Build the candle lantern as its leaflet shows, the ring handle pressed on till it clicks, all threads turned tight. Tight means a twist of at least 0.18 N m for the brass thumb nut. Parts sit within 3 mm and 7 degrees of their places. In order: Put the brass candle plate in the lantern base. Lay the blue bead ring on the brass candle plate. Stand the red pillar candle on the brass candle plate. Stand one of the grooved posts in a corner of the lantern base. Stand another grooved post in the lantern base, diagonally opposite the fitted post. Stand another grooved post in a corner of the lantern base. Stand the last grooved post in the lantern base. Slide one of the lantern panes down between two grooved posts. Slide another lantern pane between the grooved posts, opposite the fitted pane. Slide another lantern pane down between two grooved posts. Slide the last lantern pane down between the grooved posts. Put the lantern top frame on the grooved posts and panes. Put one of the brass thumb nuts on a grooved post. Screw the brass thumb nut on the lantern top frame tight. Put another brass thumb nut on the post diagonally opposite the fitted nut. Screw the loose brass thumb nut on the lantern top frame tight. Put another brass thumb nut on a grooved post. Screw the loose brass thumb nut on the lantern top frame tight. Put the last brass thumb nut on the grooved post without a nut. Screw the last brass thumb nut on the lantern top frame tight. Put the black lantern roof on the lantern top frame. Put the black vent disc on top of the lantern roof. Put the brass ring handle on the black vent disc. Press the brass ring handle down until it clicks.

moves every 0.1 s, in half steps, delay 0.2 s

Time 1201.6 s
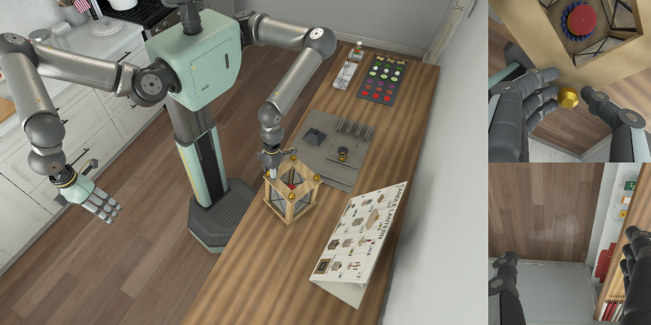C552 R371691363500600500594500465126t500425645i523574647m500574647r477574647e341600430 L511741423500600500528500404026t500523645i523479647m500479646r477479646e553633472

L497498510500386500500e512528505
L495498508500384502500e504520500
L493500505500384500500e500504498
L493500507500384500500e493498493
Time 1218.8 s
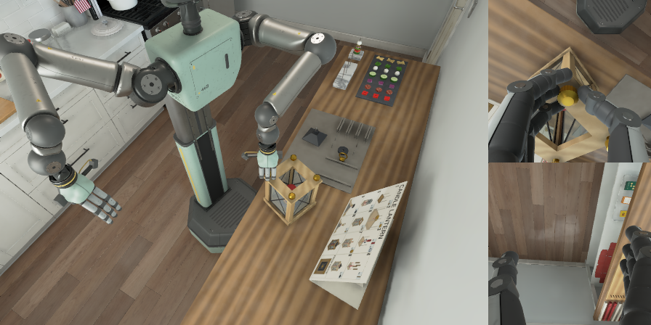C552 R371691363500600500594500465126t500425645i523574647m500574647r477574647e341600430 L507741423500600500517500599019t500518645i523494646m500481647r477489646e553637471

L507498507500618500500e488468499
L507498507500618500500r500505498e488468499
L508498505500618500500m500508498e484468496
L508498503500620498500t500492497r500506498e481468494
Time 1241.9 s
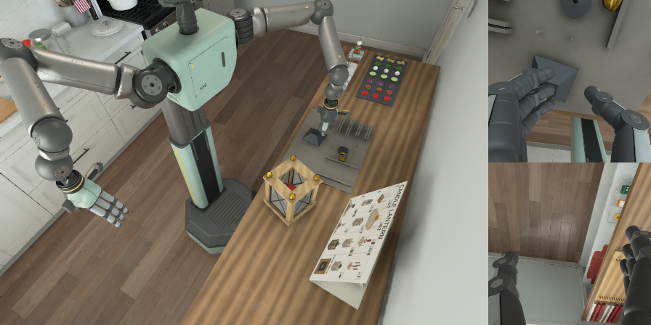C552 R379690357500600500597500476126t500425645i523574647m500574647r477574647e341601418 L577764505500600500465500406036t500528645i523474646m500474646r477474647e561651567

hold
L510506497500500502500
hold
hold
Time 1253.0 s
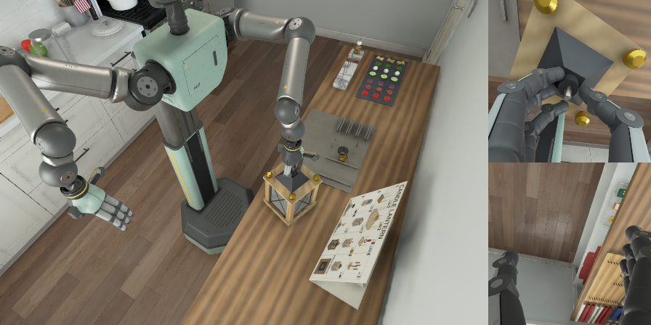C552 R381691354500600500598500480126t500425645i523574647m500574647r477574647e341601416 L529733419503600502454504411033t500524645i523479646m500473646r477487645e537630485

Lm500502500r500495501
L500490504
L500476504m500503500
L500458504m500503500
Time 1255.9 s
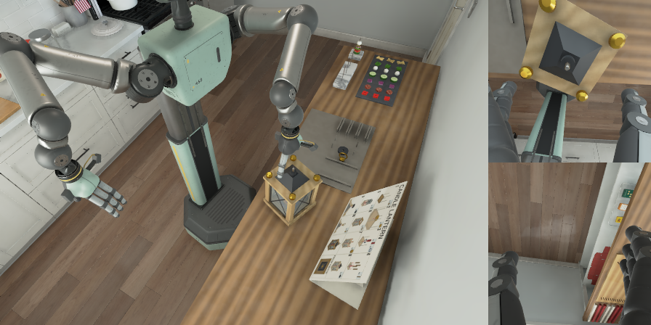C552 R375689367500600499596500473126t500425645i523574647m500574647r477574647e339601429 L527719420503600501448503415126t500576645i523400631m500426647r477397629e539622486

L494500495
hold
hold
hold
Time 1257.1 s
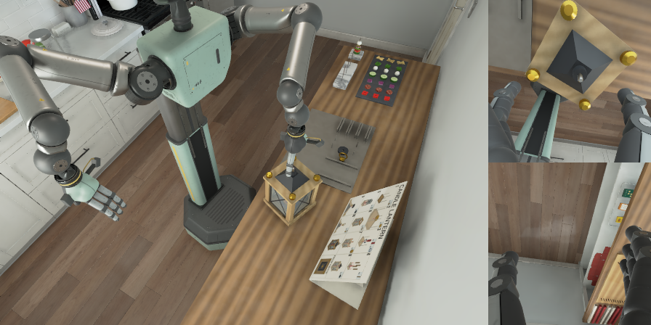C552 R374691364500600500596500473126t500425645i523574647m500574647r477574647e338601428 L534721424504600502465503406119t500570645i523398630m500433647r477398629e543622490

L579520571498440502500t500493500m500511500
L579520571498440500500t500494499m500511500
L579524571498440500500t500494499m500511500
L577526570498440500500t500493499m500511496
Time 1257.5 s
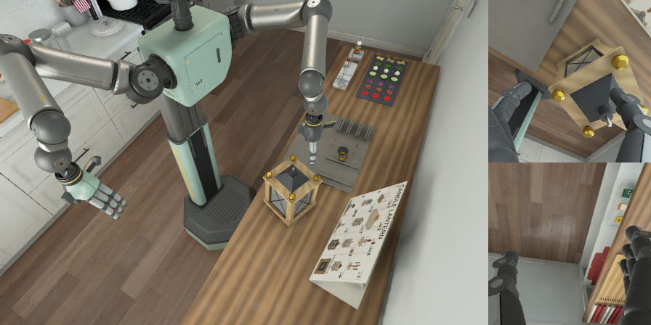C552 R374690365500600500596500473126t500425645i523574647m500574647r477574647e338601428 L551725439502600501507501400096t500560646i523397629m500446647r477398629e554624504

L577528570498442500500t500492500m500511492
L579532571498442500500t500491500m500505496
L577536570498444500500t500491498m500504494
L575540568498444500500t500491495m500502496
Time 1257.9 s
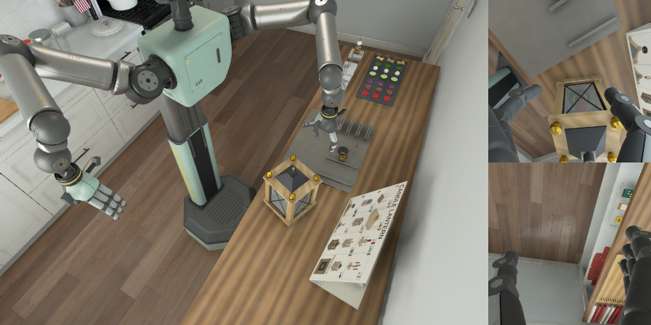C552 R374690365500600500596500473126t500425645i523574647m500574647r477574647e338601428 L570732455501600501555500416073t500551645i523397629m500461641r477398629e563632523

L573544566500444500500t500491492e513532544
L571550566500446500500t500495497m500503498e510530537
L570550562498448500500t500496503i500503502m500508498r500503502e509536533
L568554561498450500500t500499497i500499500m500499500r500500499e507544529
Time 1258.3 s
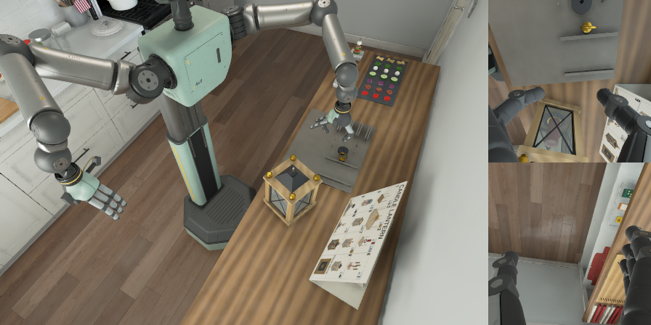C552 R374691364500600500596500473126t500425645i523574647m500574647r477574647e338601428 L586742469501600501584500446060t500541640i523397629m500463637r477398629e567639533

L564560559498452500500t500497498i500499500m500502500r500499500e505550525
L559564554500456500500t500494497i500503502m500506499r500502502e503550510
L549572545500462500500t500500497i500499500m500498500r500499499e500550498
L539578534498470500500e499550490
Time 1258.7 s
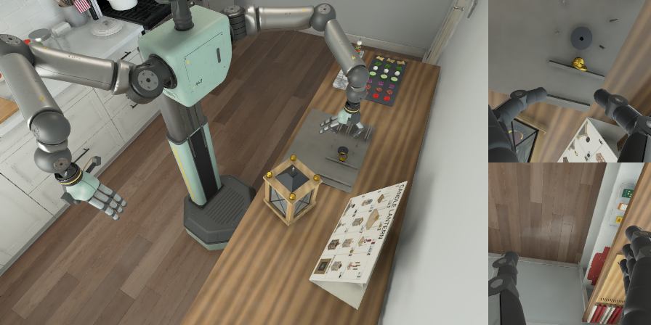C552 R374691365500600500596500473126t500425645i523574647m500574647r477574647e338601428 L598753480500600501597500476055t500538639i523397629m500466637r477398629e568646538

L524578523498480500500t500502498i500497497m500494501
L513572513500490498500i500497497
L505554507500496498500i500497497r500499500
L502538504i500497498
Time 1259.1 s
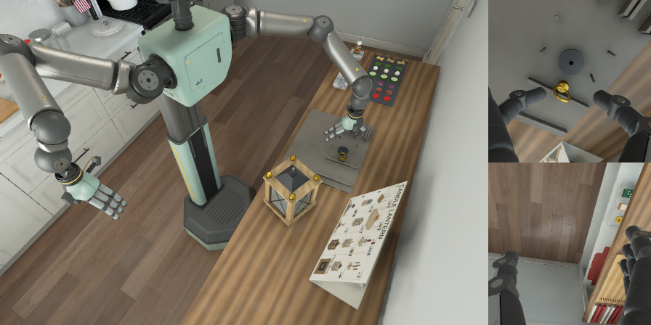C552 R374690365500600500596500473126t500425645i523574647m500574647r477574647e338601428 L606770486499600500600501495056t500538636i523400631m500464637r477398629e567657537

L500516502
Li500497497
hold
Li500499499
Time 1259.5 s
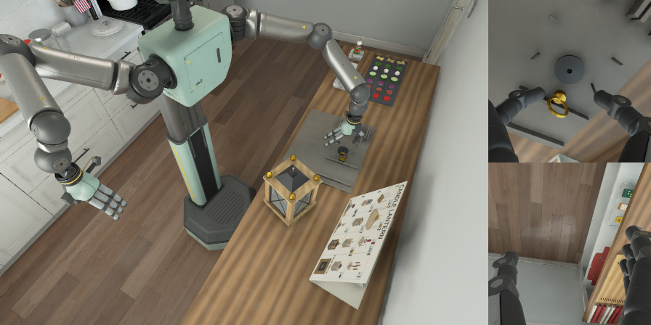C552 R374691364500600500596500473126t500425645i523574647m500574647r477574647e338601428 L606777487500600501600500496057t500538636i523399630m500464637r477397629e566663534

hold
hold
L498500502
hold
hold
L498498502
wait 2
L500512504
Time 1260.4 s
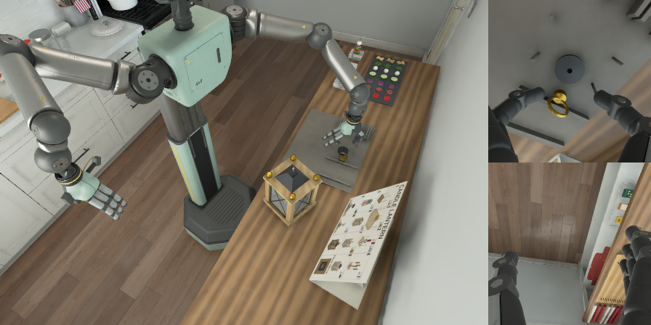C552 R374690365500600500596500473126t500425645i523574647m500574647r477574647e338601428 L606777487500600500600500496057t500538636i523397629m500464637r477397629e566663534

L500528504
L499542506
L499552508
L499552508498500500500
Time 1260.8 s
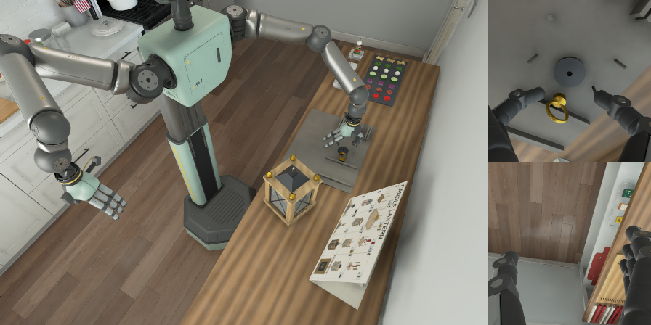C552 R374690365500600500596500473126t500425645i523574647m500574647r477574647e338601428 L606782487500600500600500496057t500538636i523397629m500464637r477397629e565666532

L499548506
L500536504
L498524502
L500510500
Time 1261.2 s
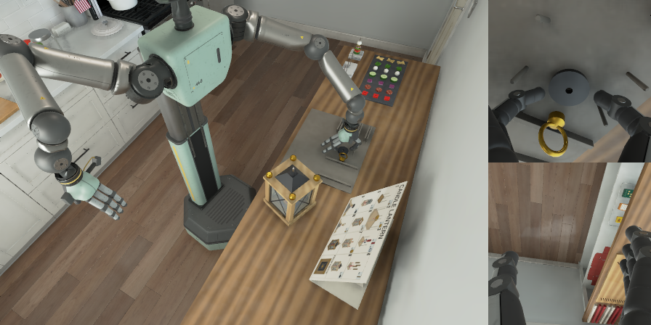C552 R374690364500600500596500473126t500425645i523574647m500574647r477574647e338601428 L606792488500600500600500496057t500538636i523397629m500464637r477397629e564672530

Lt500498495m500503495
Lt500496494m500505494
hold
Lt500497497m500505497
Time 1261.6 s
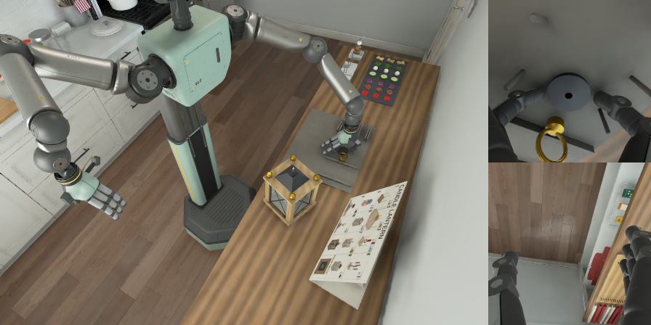C552 R374691365500600500596500473126t500425645i523574647m500574647r477574647e339601428 L607793488501600500600499496054t500537633i523397629m500465635r477397629e563675528

L498498504m500501500
Lt500499504i500502502m500506499r500501501
Lt500495503i500506505m500512496r500504503
Lt500491501m500518493r500507506
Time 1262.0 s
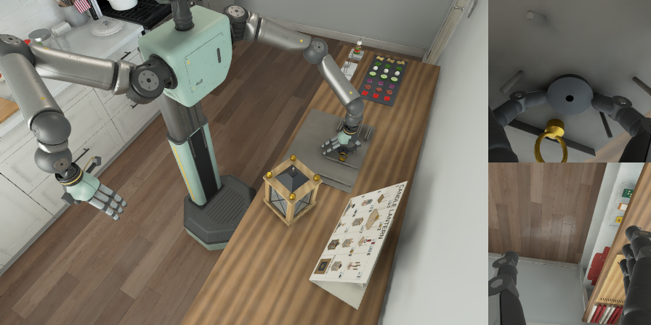C552 R374690364500600500596500473126t500425645i523574647m500574647r477574647e338601428 L606794488500600500600500496048t500534629i523397629m500468631r477397629e562675528

L500498502t500490499i500506505m500515494r500507505
L500496502t500488495i500506505m500516494r500506505
Lt500487493i500506505r500506505
Li500507505r500507505
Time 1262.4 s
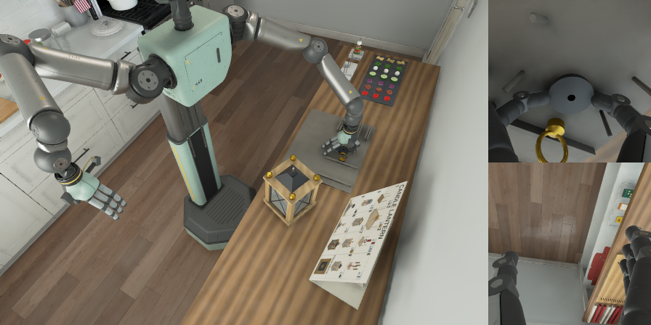C552 R374691364500600500596500473126t500425645i523574647m500574647r477574647e338601428 L606794488500600500600500496044t500534632i523404635m500472630r477404635e563675528

Li500507505
Li500505503
Lt500489495i500505503r500506504
L500496502
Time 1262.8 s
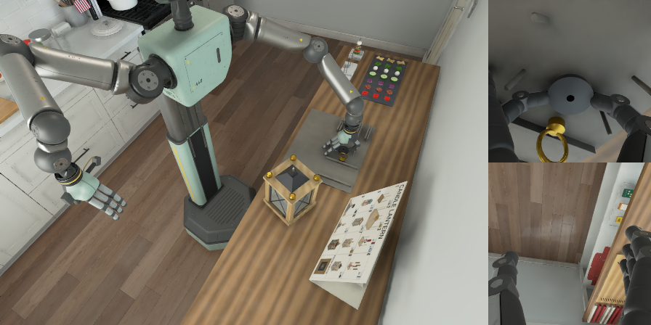C552 R374691365500600500596500473126t500425645i523574647m500574647r477574647e338601428 L606793488499600500600501496044t500533630i523408638m500471630r477409638e563675528

L500484502i500507504m500517494r500506504
L500470502
L500458504i500506503r500502501
L500454504i500505503
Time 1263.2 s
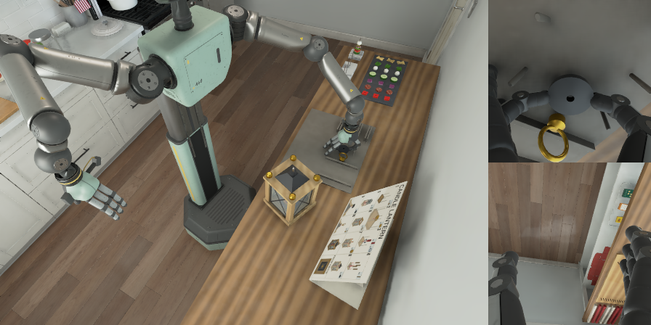C552 R374691364500600500596500473126t500425645i523574647m500574647r477574647e338601428 L606791488500600500600500496044t500533630i523413641m500471630r477413641e563674529

L500460504
L498476502i500504502r500501501
Li500502501r500502501
L498498500i500501500r500501500
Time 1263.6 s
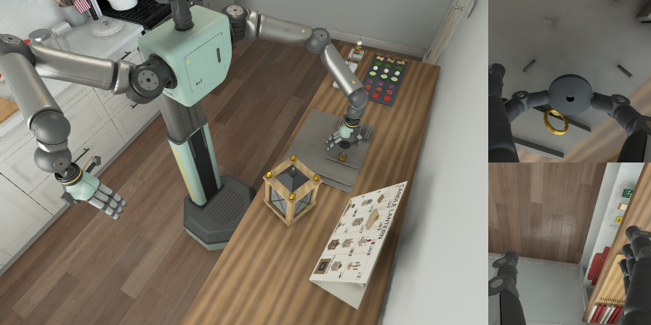C552 R374690365500600500596500473126t500425645i523574647m500574647r477574647e338601428 L606783488500600500600500496044t500533630i523418644m500471630r477415642e565668534

Li500501500r500498499
Lr500501500
L498488502i500502501
L498472502r500501500
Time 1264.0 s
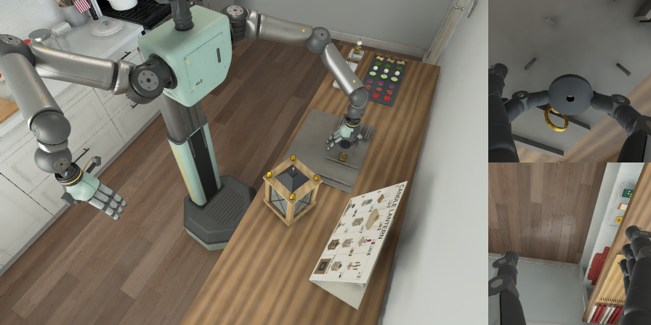C552 R374691364500600500596500473126t500425645i523574647m500574647r477574647e338601428 L606782488500600500600500496044t500533630i523421645m500471630r477414642e566667534

L492452499r500502501
L484436496r500503501
L475428489e508452517
L464424482
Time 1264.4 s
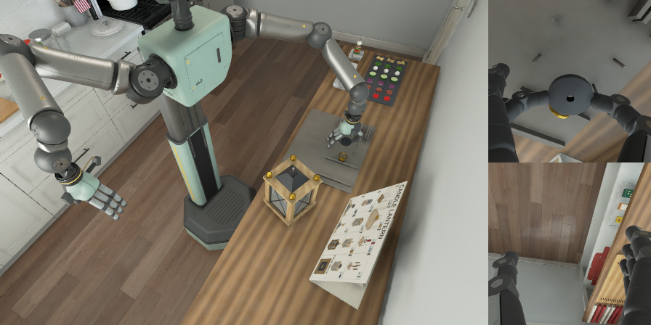C552 R374690365500600500596500473126t500425645i523574647m500574647r477574647e338601428 L605775487500600500600500496044t500533630i523422645m500471630r477417643e567663536

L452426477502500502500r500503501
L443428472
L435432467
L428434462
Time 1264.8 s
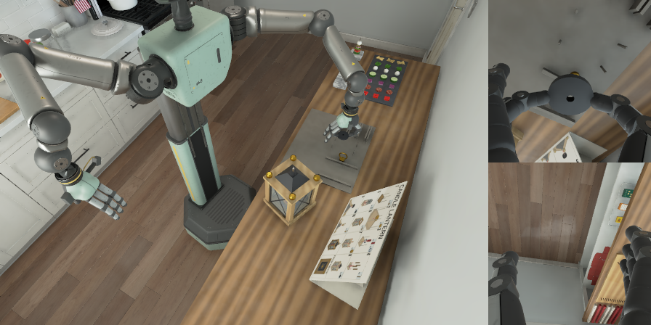C552 R374690365500600500596500473126t500425645i523574647m500574647r477574647e339601428 L597759483500600500600500496044t500533630i523422646m500471630r477421645e568653541

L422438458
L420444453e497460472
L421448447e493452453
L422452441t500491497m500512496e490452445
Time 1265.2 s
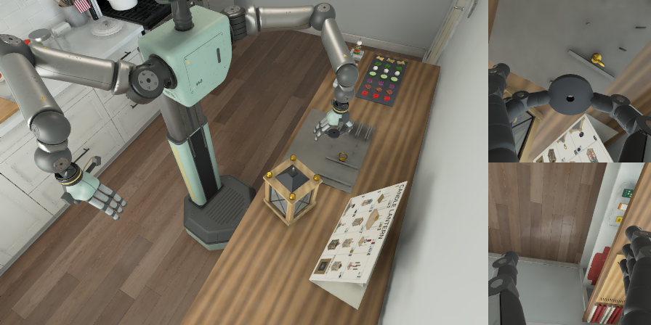C552 R374690365500600500596500473126t500425645i523574647m500574647r477574647e339601428 L581746474500600500600500496040t500531629i523422646m500474630r477422645e568647541

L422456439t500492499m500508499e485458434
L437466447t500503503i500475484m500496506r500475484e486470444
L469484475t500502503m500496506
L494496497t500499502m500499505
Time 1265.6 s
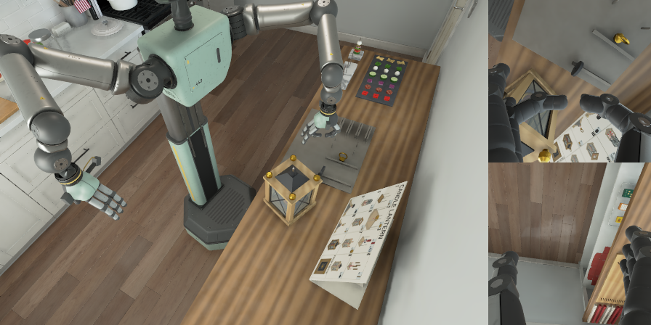C552 R374691364500600500596500473126t500425645i523574647m500574647r477574647e338601428 L565736460500600500600500496011t500519626i523422645m500491624r477422645e566637530

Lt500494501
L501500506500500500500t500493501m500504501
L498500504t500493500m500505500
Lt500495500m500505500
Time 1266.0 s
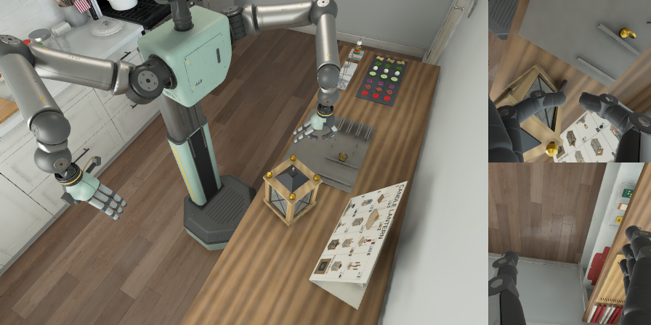C552 R374690365500600500596500473126t500425645i523574647m500574647r477574647e338601428 L563735459500600501600500496011t500518629i523398630m500489630r477398629e565635527

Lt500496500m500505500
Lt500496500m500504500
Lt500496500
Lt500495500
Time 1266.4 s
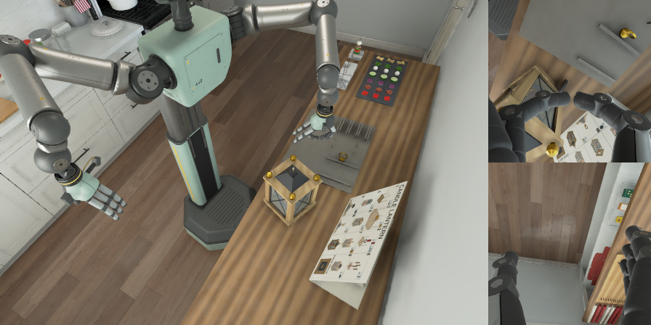C552 R374691364500600500596500473126t500425645i523574647m500574647r477574647e339601428 L563735458500600501600500496002t500513629i523398630m500494631r477398629e565635526

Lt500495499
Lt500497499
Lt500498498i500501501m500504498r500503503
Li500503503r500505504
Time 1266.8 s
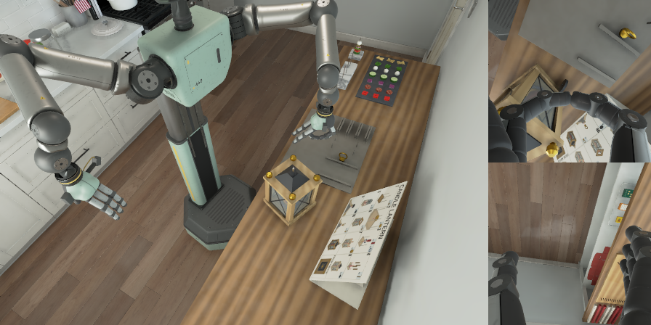C552 R374690365500600500596500473126t500425645i523574647m500574647r477574647e338601428 L563735459500600501600500496000t500509630i523398630m500495631r477398629e565635526

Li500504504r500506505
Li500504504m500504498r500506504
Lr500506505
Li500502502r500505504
